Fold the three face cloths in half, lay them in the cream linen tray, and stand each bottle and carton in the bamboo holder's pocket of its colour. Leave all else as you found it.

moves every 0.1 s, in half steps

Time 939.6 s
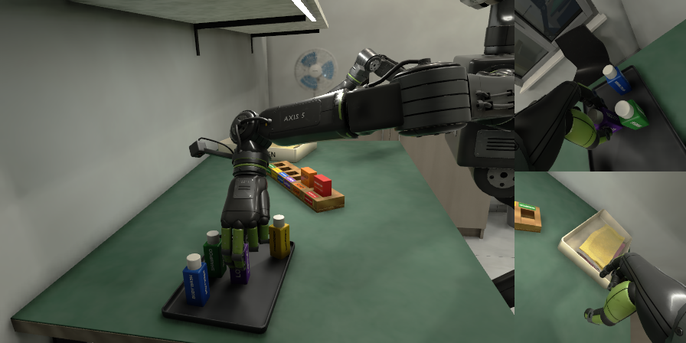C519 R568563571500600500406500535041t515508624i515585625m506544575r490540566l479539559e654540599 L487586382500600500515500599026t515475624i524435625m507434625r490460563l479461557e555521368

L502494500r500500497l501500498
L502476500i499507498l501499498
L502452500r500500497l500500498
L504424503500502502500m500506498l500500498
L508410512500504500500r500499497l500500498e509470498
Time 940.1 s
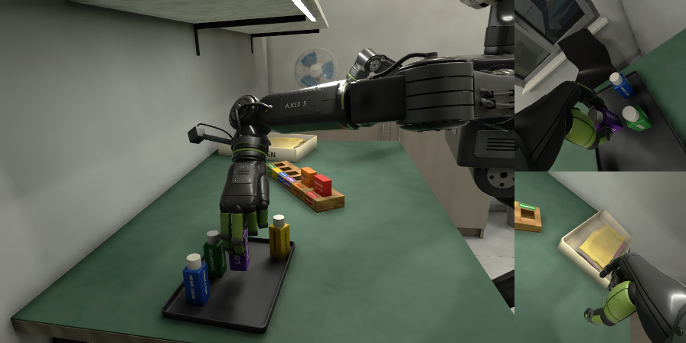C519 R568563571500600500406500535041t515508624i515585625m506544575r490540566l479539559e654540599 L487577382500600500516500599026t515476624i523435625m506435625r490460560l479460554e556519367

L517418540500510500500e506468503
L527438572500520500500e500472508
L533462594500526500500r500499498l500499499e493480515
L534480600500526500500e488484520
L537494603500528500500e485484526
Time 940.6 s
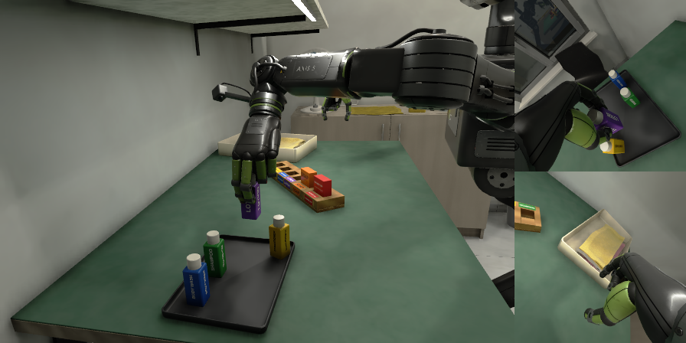C519 R568563571500600500406500535041t515508624i515585625m506544575r490540566l479539559e654540599 L494563401499600500533500594026t515476624i523435625m506435625r490459557l478459552e556512370

L538498601500528500500r499499499l500499499
L536498601500528500500
L536496601502528500500
L536498601502528498500
L537498603500528498500e475480554
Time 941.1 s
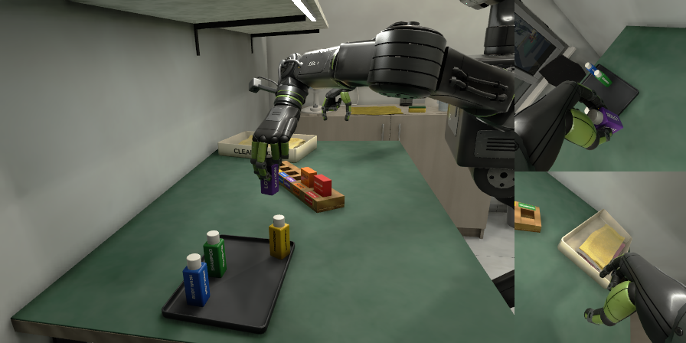C519 R568563571500600500406500535041t515508624i515585625m506544575r490540566l479539559e654540599 L503563428499600500557500582026t515476624i523435625m506435625r490458556l478458551e550509380

L537498603500528500500e476480559
L536496601502528500500e480480561
L538498601502528500500e487466569
L536496601502528500500e488468573
L536496599500528500500e488480573
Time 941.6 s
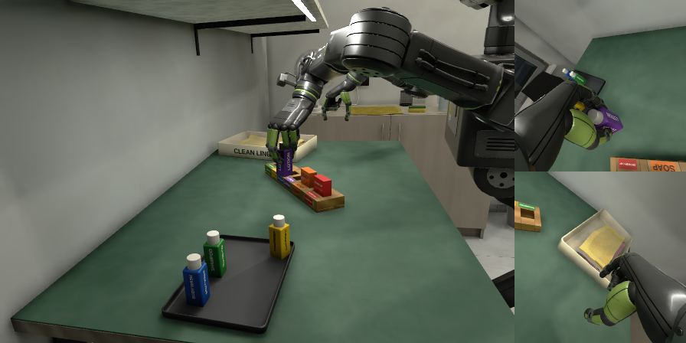C519 R568563571500600500406500535041t515508624i515585625m506544575r490540566l479539559e654540599 L513563456499600500576500565026t515476624i523435625m506435625r490458556l478458551e545501398

L536498599500528500500e488490575
L536500599500528500500e491494576
L534500596502526500500e496494575
L535506594502526498500
L530514585502524500500
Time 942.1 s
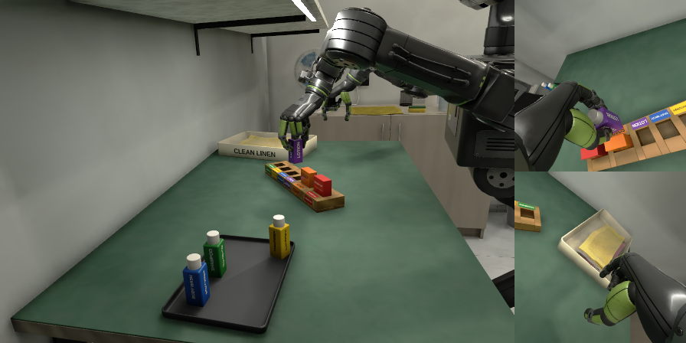C519 R568563572500600500406500535041t515508624i515585625m506544575r490540566l479539559e654540599 L522564483500600501590500544026t515476624i523435625m506435625r490458556l478458551e543500419

L521536559500518500500
L511550529502510500500
L504552509
L502540498
L503520496
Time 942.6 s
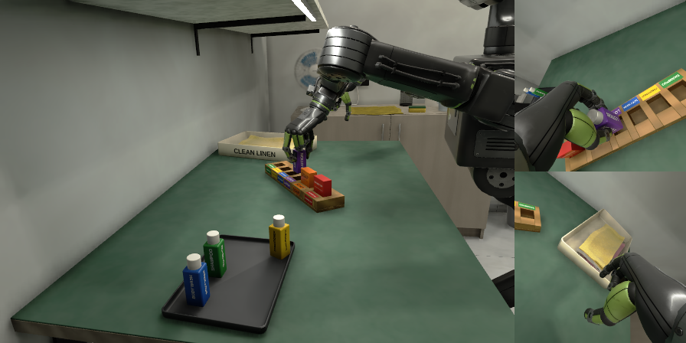C519 R568563571500600500406500535041t515508624i515585625m506544575r490540566l479539559e654540599 L525576492500600501594500535026t515476624i523435625m506435625r490458556l478458551e541506427

L500504498500500500500
L500498498e503494507
hold
hold
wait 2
L501498496
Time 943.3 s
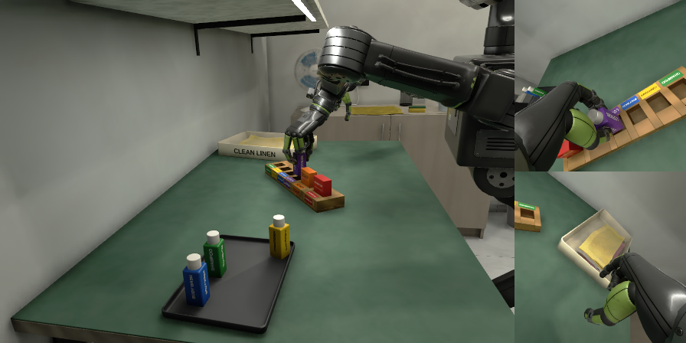C519 R568563571500600500406500535041t515508624i515585625m506544575r490540566l479539559e654540599 L525577492500600501594500535026t515476624i523435625m506435625r490458556l478458551e541506427

L501498494
hold
hold
hold
L500500498498502502500
L498504500
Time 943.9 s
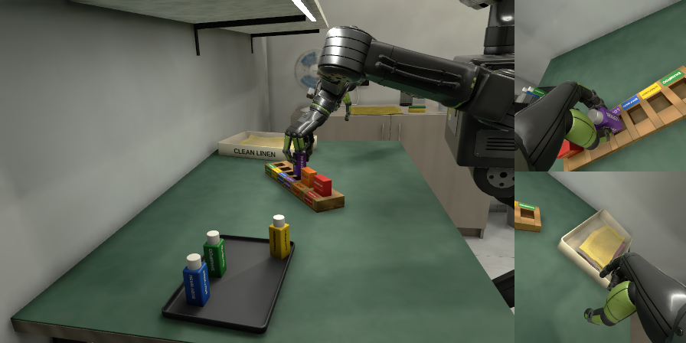C519 R568563571500600500406500535041t515508624i515585625m506544575r490540566l479539559e654540599 L525577492500600500594500535026t515476624i523435625m506435625r490458556l478458551e541506427

L500508500498502502500
L500508498
L500510498
L501512496
L503516496
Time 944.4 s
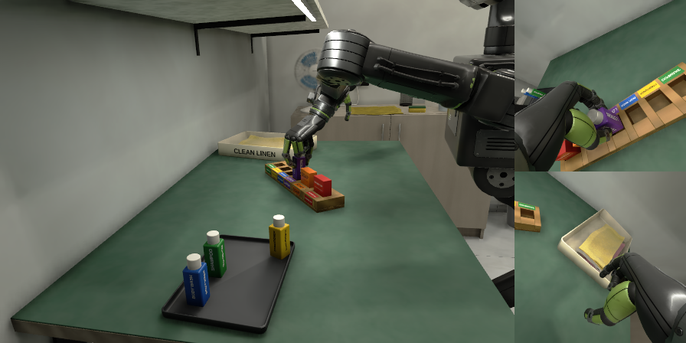C519 R568563571500600500406500535041t515508624i515585625m506544575r490540566l479539559e654540599 L525580492499600499594501534026t515476624i523435625m506435625r490458556l478458551e541508428

L502518498
L500518498
L500514498
L500510498
L500508498
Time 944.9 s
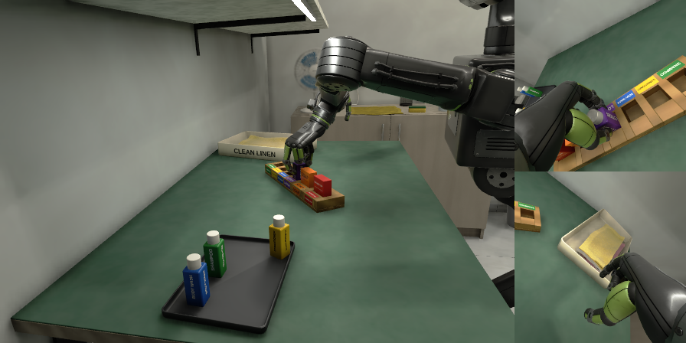C519 R568563571500600500406500535041t515508624i515585625m506544575r490540566l479539559e654540599 L525585492499600499594501534026t515476624i523435625m506435625r490458556l478458551e540510429

hold
hold
hold
Lt501494499i500503499m500503499
Lt500499500i500501500m500501500
Lt500502500i500498500m500498500
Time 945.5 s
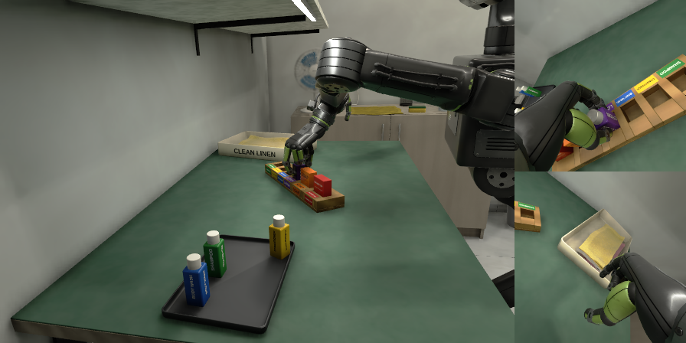C519 R568563571500600500406500535041t515508624i515585625m506544575r490540566l479539559e654540599 L525585492499600499594501534027t515477624i524435625m506435626r490458556l478458551e540511429

Lt500504500i500496500m500496500
Lt500510500i500487500m500487500r500501502l500501501
Lt500518500i500479500m500479500r501503503l500500503
Lt500513500r500501506l500501504
Lr500501504l501503504
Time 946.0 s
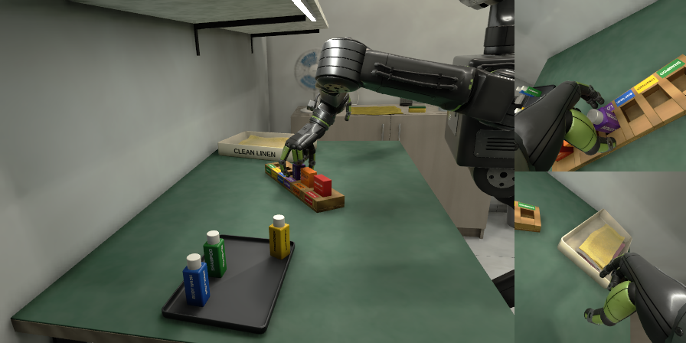C519 R568563571500600500406500535041t515508624i515585625m506544575r490540566l479539559e654540599 L525585492499600499594501534065t515493625i524414626m506414626r490460560l478459554e540511429

Lr500500503l501502505
Lr500500502
L502496498r500500502
L502494498r500500502l500500502
L500484498r500500502
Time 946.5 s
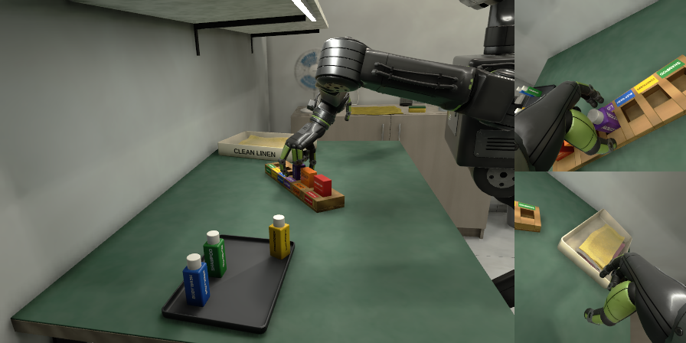C519 R568563571500600500406500535041t515508624i515585625m506544575r490540566l479539559e654540599 L525585492499600499594501534067t515494624i524412625m506412626r490460564l478461559e540511429

L501468496r500500502
L500450490
L494432480500502500500e510460471
L482438458500506500500e509462445
L469464427500512500500e505480413
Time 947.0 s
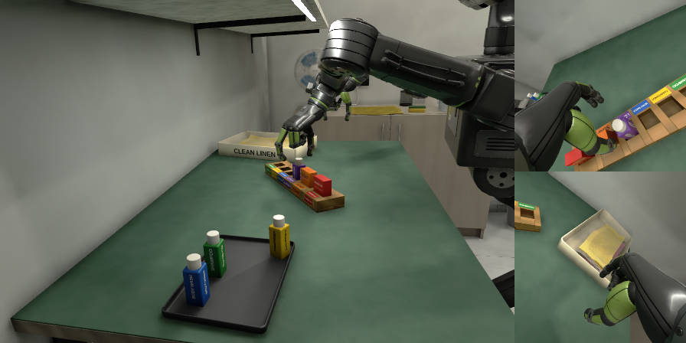C519 R568563572500600500406500535041t515508624i515585625m506544575r490540566l479539559e654540599 L522571486499600499595501531067t515494624i524412625m506412626r490460566l478461560e542503422

L461488405500514500500e504498393
L456496400500514500500e509508388
L456500400500514500500e517512389
L458498402500514500500e525516393
L458498402500514500500e533520394
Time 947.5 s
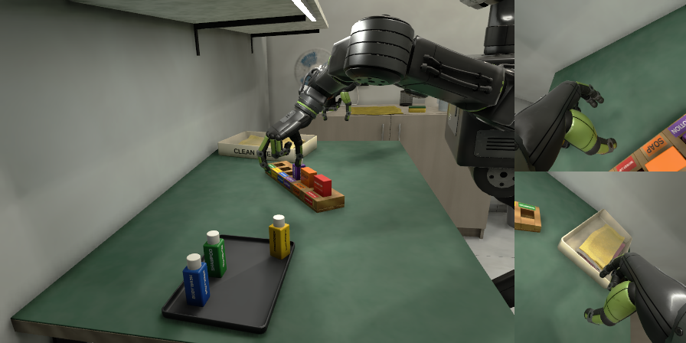C519 R568563571500600500406500535041t515508624i515585625m506544575r490540566l479539559e654540599 L510571459499600500598501518067t515494624i524412625m506412626r490460566l478461560e546505392

L458498402500514500500e540522398
L458498400500514500500
L458498400500514500500
L458498402500514500500
L458498402500514502500
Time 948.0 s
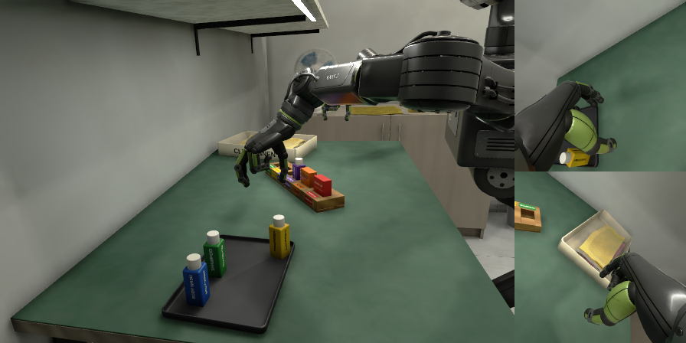C519 R568563571500600500406500535041t515508624i515585625m506544575r490540566l479539559e654540599 L498571433500600500600500504067t515494624i524412625m506412626r490460566l478461560e557513368

L458498402500514502500e548528442
L458496402500514500500e544522453
L458496402500514500500e540522461
L458498402500514500500
L459498405498516502500
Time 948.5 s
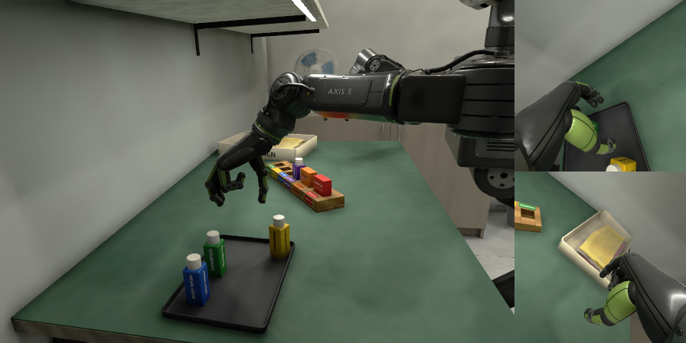C519 R568563571500600500406500535041t515508624i515585625m506544575r490540566l479539559e654540599 L486571407500600501600500491067t515494624i524412625m506412626r490460566l478461560e569520355

L460498403498516502500
L460498403500514500500
L457498404500514500500
L459498405498514502500
L459498405498514502500
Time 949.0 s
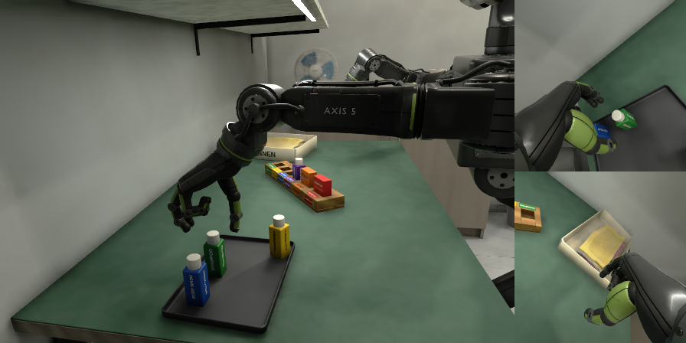C519 R568563571500600500406500535041t515508624i515585625m506544575r490540566l479539559e654540599 L475571381501600500598500478067t515494624i524412625m506412626r490460566l478461560e571523353

L465496418500514502500e481490515
L472496435500510502500
L482494458498506502500
hold
hold
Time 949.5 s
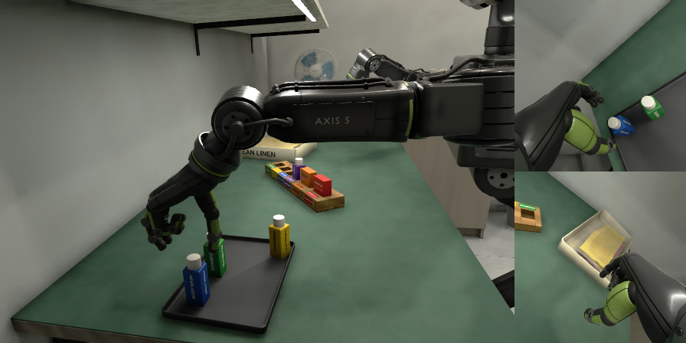C519 R568563571500600500406500535041t515508624i515585625m506544575r490540566l479539559e654540599 L469571369500600500596500471067t515494624i524412625m506412626r490460566l478461560e567522356

L504496501
hold
L504508501t500495500i500505500m500505500
L504526503
L504542503t500495500i500505500m500505500
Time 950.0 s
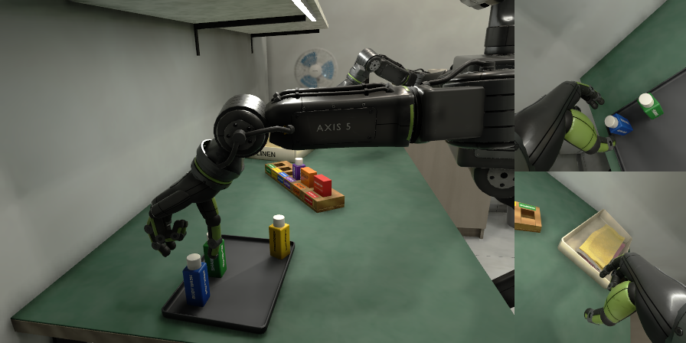C519 R568563571500600500406500535041t515508624i515585625m506544575r490540566l479539559e654540599 L469575369500600500596500472058t515490624i524417625m506417626r490460566l478461560e567523356

L504552501t500496500i500505500m500505500
L504550501t500496500i500505500m500505500
L502542500t500496500i500505500m500506500
L502526500t500496500i500505500m500506500
L502510500t500496500i500505500m500506500
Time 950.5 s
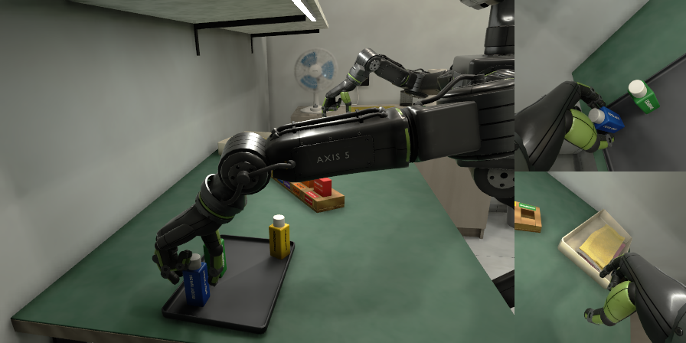C519 R568563571500600500406500535041t515508624i515585625m506544575r490540566l479539559e654540599 L470586369500600500596500472045t515484624i524424625m506425626r490460566l478461560e566526356

Lt500496500i500505500m500506500
Lt500496500i500505500m500506500
Lt500496500i500505500m500506500
Lt500496500i500505500m500506500
Lt500495500i500505500m500506500
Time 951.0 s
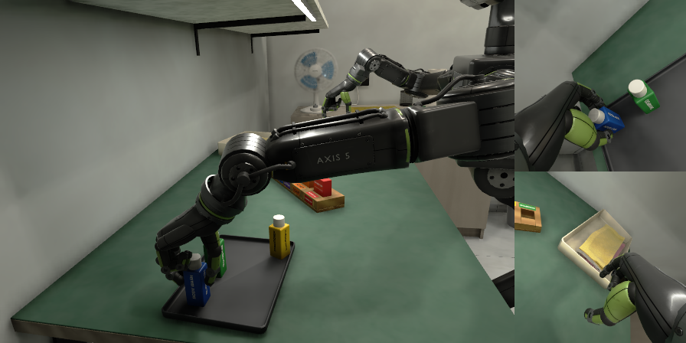C519 R568563571500600500406500535041t515508624i515585625m506544575r490540566l479539559e654540599 L470586369500600500596500472031t515479624i524432625m506434626r490460566l478461560e566526356

Lt500495500i500505500m500506500
Lt500499500i500505500m500501499
Li500505500
Lt500494499i500502499m500504498
Lt501489498i500502499m500506499r500499498l501500498
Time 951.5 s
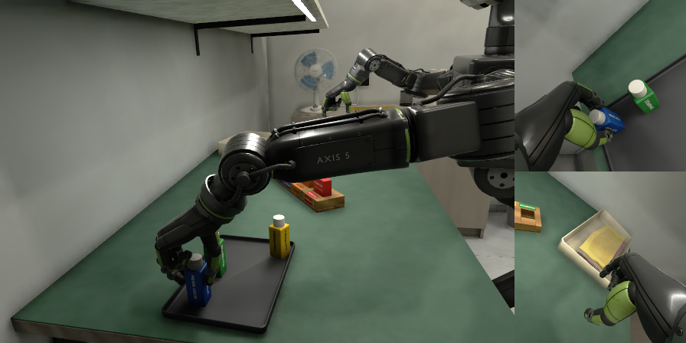C519 R568563571500600500406500535041t515508624i515585625m506544575r490540566l479539559e654540599 L470586369500600500596500472027t515478625i524436626m506437625r490460566l478461560e566526356

Lt501485497i499504498m500507498r500500497
Lr500500497l501499497
Li499505498m500507497r500500497
Lr500500497l501500497
Lr500500497l500500498
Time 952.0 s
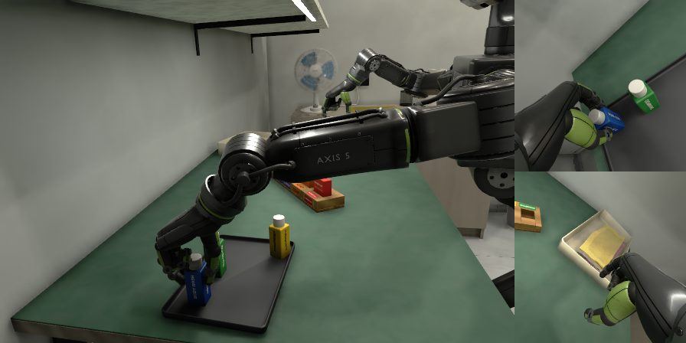C519 R568563571500600500406500535041t515508624i515585625m506544575r490540566l479539559e654540599 L470586369500600500596500472026t515477625i524436625m507437625r490460561l479460556e566526356

L503496505
Lr500499497l500500498
hold
Lr500499498l500499498
hold
L502494500
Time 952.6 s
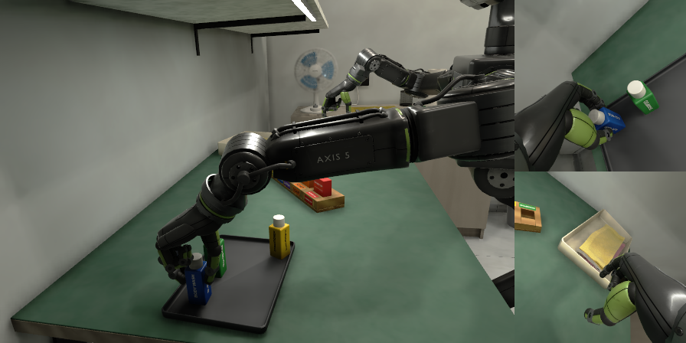C519 R568563571500600500406500535041t515508624i515585625m506544575r490540566l479539559e654540599 L470586369500600500596500472026t515477625i524436625m507437625r490459557l478459553e567526356

L502478500r500499499l500499498
L502454500
L504426503
L505406507i500505499r499499499
L513406527500498500500e507474497
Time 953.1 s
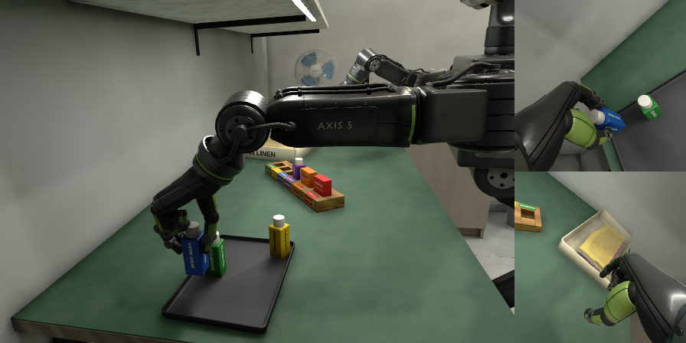C519 R568563571500600500406500535041t515508624i515585625m506544575r490540566l479539559e654540599 L470570370500600500596500472026t515477625i524436625m507437625r490458556l478458551e568523355

L522418553500494500500e511474494
L532444577500490500500
L537466593500488500500
L540484599500488498500
L539494601500488498500
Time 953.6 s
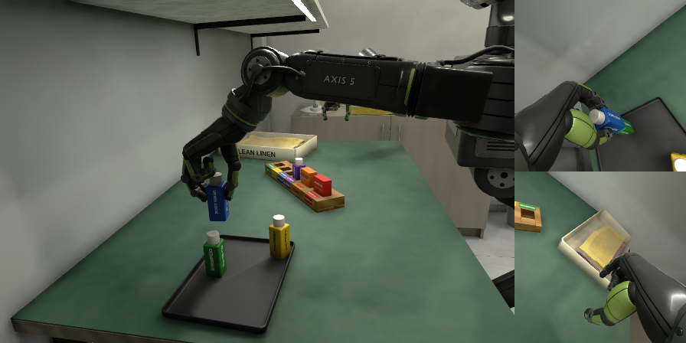C519 R568563571500600500406500535041t515508624i515585625m506544575r490540566l479539559e654540599 L479559393500600500598500481026t515477625i524436625m507437625r490457556l478458551e570520354

L539496603500486500500
L539498601500486500500e485480515
L539498601500488500500e477472524
L540496599500488498500e472468531
L539496601500486498500e463468542
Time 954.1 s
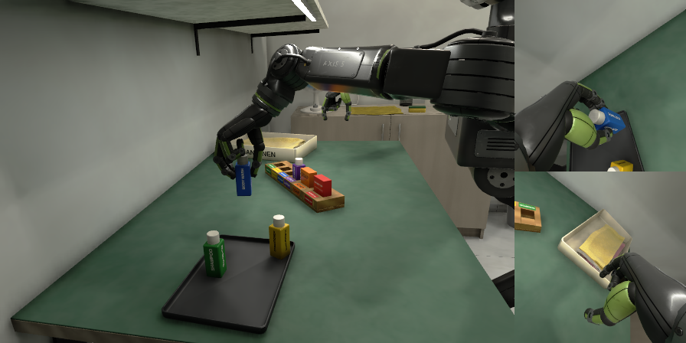C519 R568563571500600500406500535041t515508624i515585625m506544575r490540566l479539559e654540599 L489559420500600499600500493026t515477625i524436625m507437625r490457556l478458551e565514359

L539498601502486500500e462466548
L539498601502488500500
L539496601500488498500
L541498602500488498500
L540498599500488500500e462462580
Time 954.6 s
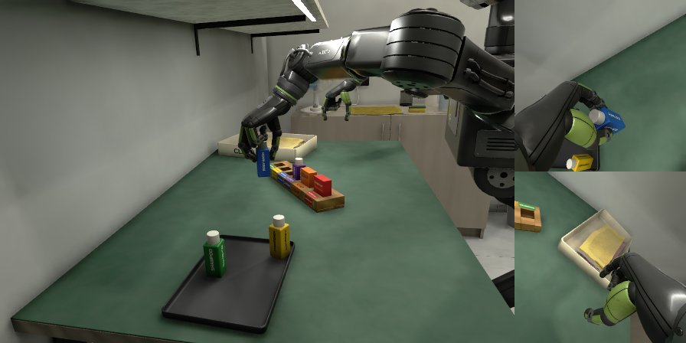C519 R568563571500600500406500535041t515508624i515585625m506544575r490540566l479539559e654540599 L500560447500600499600500505026t515477625i524436625m507437625r490457556l478458551e554505375

L540498599500486500500e464462589
L540496599500486500500e467468596
L540498599500488498500t502486497i499504499m499508497e472472601
L540498599500488498500
L540496597500486500500
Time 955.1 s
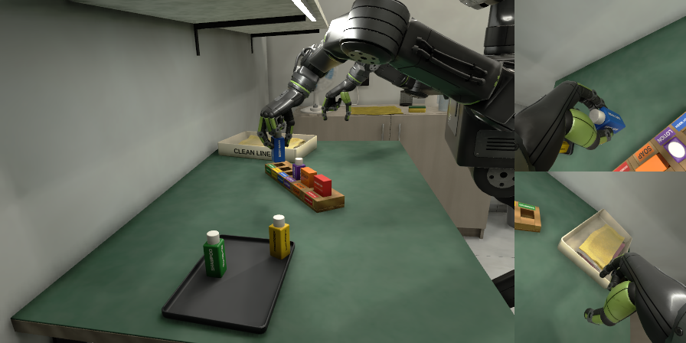C519 R568563571500600500406500535041t515508624i515585625m506544575r490540566l479539559e654540599 L510559474501600498598499518026t517477625i524436625m506437625r490457556l478458551e546497401

L540498597500488500500
L540498597500488500500
L538502597500488500500e505496611
L534518586502488500500e509504602
L529536571502490500500
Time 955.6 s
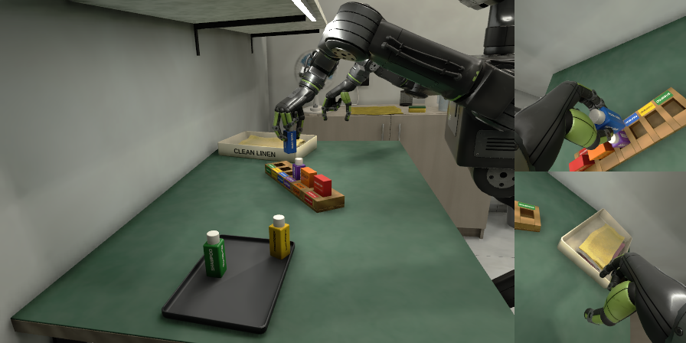C519 R568563572500600500406500535041t515508624i515585625m506544575r490540566l479539559e654540599 L520562500501600498596500529026t517477625i524436625m506437625r490457556l478458551e546496430

L517552540
L506558513
L500554498t499487497
L501542496
L503522496500500500500
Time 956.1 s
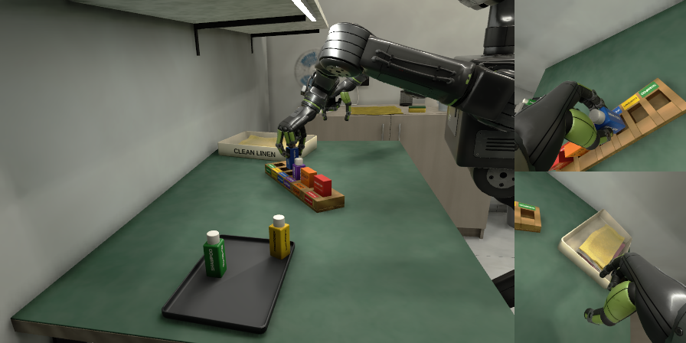C519 R568563571500600500406500535041t515508624i515585625m506544575r490540566l479539559e653540599 L521576503501600498595500530026t516477625i524436625m506437625r490457556l478458551e544504438

hold
hold
hold
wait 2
L499498496
L499498494
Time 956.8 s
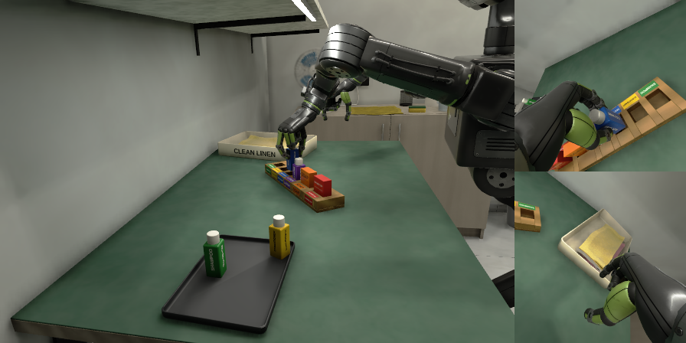C519 R568563571500600500406500535041t515508624i515585625m506544575r490540566l479539559e654540599 L521576503501600498595500530026t516477625i524436625m506437625r490457556l478458551e544504438

hold
hold
hold
L500502498500502502500
L498504498499504504500
L500506498500504502500
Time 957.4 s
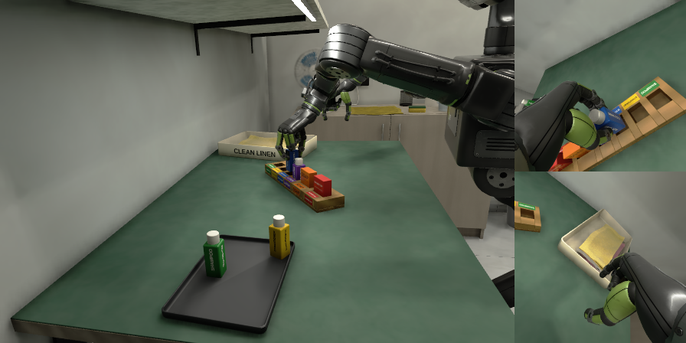C519 R568563571500600500406500535041t515508624i515585625m506544575r490540566l479539559e654540599 L521577503500600497596501529026t516477625i524436625m506437625r490457556l478458551e544505437

L500508498
L500512498
L500514498e501502506
L503514496
L503514496
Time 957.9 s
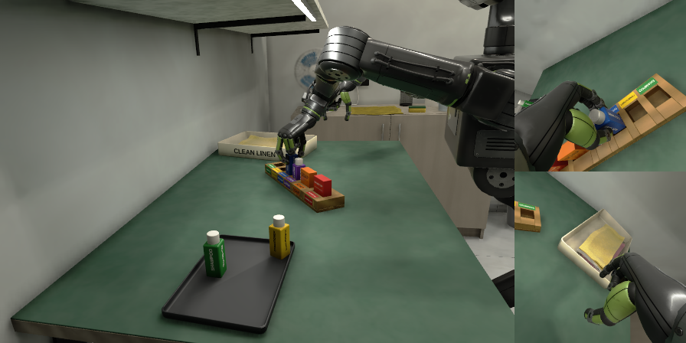C519 R568563571500600500406500535041t515508624i515585625m506544575r490540566l479539559e654540599 L521581503500600497596501528026t516477625i524436625m506437625r490457556l478458551e544506438

L500518498
L500516498
L500510498
L500506498
L500502498
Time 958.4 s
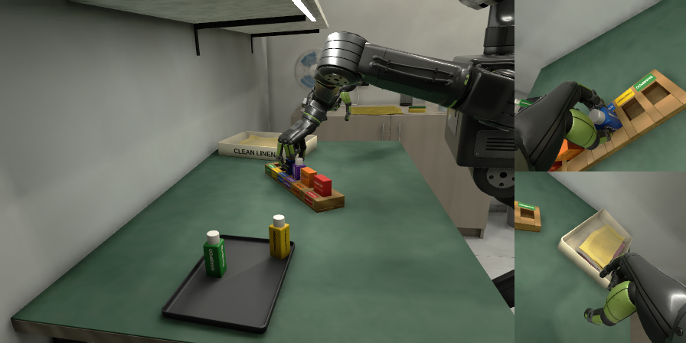C519 R568563571500600500406500535041t515508624i515585625m506544575r490540566l479539559e654540599 L521585503500600497596501528026t516477625i524436625m506437625r490457556l478458551e543508439

hold
hold
L503498496t499493499i500502500m500504499
Lt501500500i500501500m500501500
Lt500502500i500498500m500498500
L500498498t500504500i500496500m500496500
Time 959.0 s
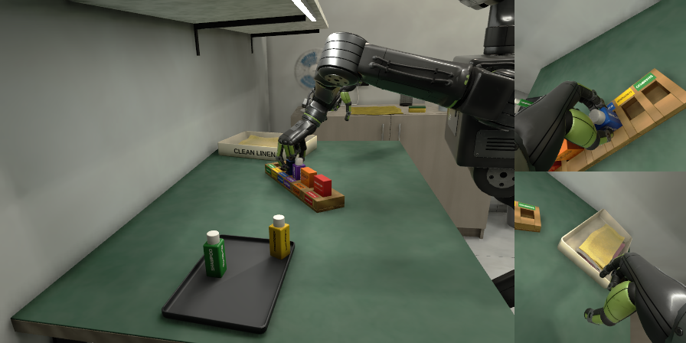C519 R568563571500600500406500535041t515508624i515585625m506544575r490540566l479539559e654540599 L521585503500600497596501528028t516479625i524435625m506436626r490457556l478458551e543508439

Lt499509500i500487500m500486500r500501502l500501501
Lt499519500i500479500m500477500r501503503l501502505
Lt499513500r500502506l500501504
Lt500506499m500490499r500501504l501502504
Lr500500503l501501504
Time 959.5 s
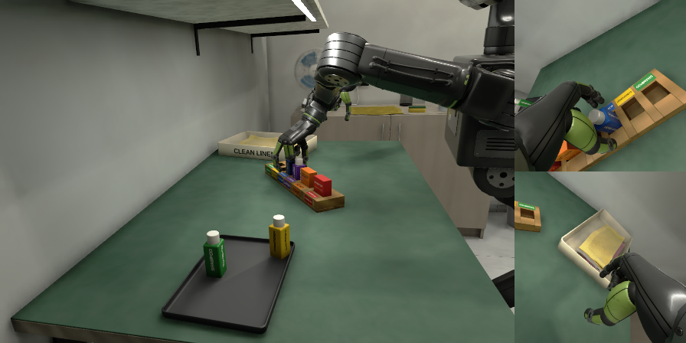C519 R568563571500600500406500535041t515508624i515585625m506544575r490540566l479539559e654540599 L521585503500600497596501528066t515494625i524413625m506413626r490460561l478460555e543508439

Lr500500502l501501504
L500496498r500500502l500499503
L500494498r500500502l500500501
L502484498r500500502l500500501
L503468496r500500502
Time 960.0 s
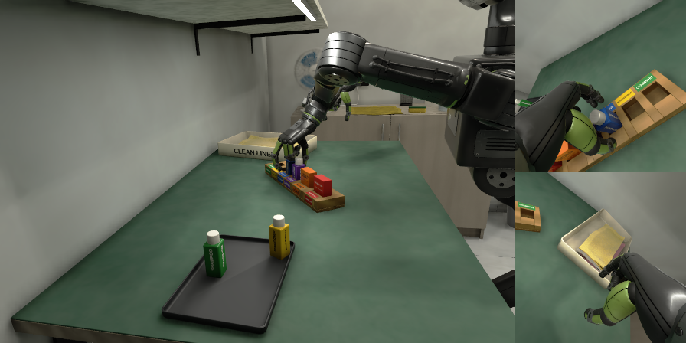C519 R568563571500600500406500535041t515508624i515585625m506544575r490540566l479539559e654540599 L521584503500600497596501528066t515493624i524413625m506413625r490460564l478461559e543508439

L500450488500498500500
L497434471500496500500
L493442444500492500500e504462450
L488466414502488500500e500470429
L486488395502484500500e496486416
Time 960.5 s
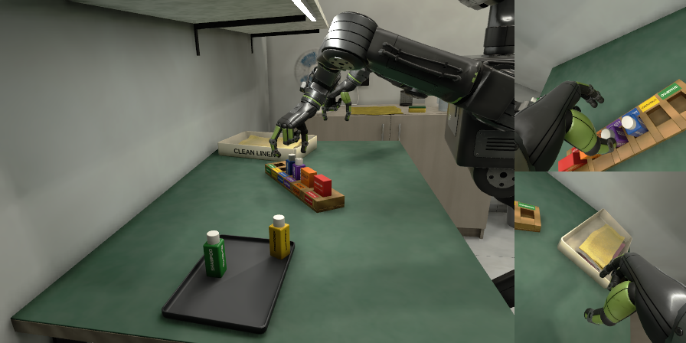C519 R568563572500600500406500535041t515508624i515585625m506544575r490540566l479539559e654540599 L519571492499600498594501533066t515493624i524413625m506413625r490460566l478461560e544500427

L484496391500482500500e497494412
L484498391500482500500e503498413
L484498393500484500500e507500412
L484500391500484500500e511504410
L484498391500482500500e517506410
